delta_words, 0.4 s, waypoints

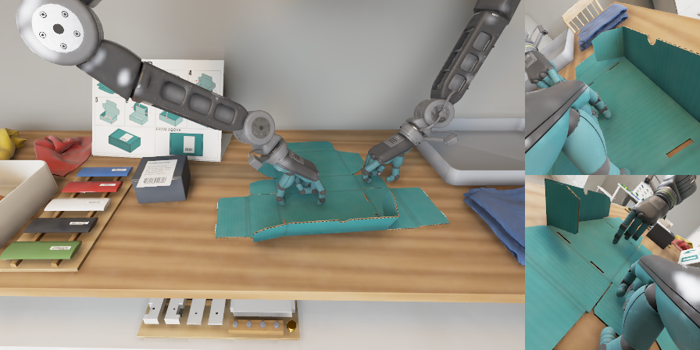R 304 470 659, -14 99 -4, -95 -15 -28, 30, tips 16 16 107, 16 78 108, 6 43 74, -10 40 66. L 87 457 565, 3 100 0, -100 3 -2, 50, tips 12 -3 123, 16 -92 124, 6 -44 75, -10 -40 66. Base. Camera 471, -1 55 83, 100 1 0

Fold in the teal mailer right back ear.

R left 13 up 1 near 2 tipleft 1t500500500m500499500r500500500 L left 3 down 15 near 2 tipleft 2 close 15t500496500i500501501m500500500r501500500 B500500500
